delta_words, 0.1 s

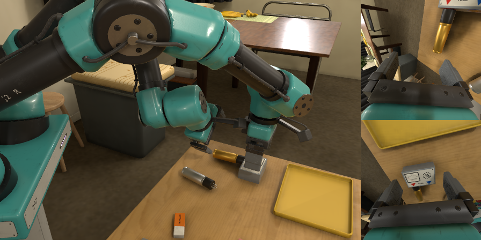R 198 463 667, -3 100 0, -45 -1 -89, 94. L 84 442 743, 37 71 60, -37 70 -61, 94. Camera 529, 0 48 88, 100 0 0

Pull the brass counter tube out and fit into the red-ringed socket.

R left 4 up 29 near 10 tipaway 0 L left 9 up 9 away 10 tipaway 0
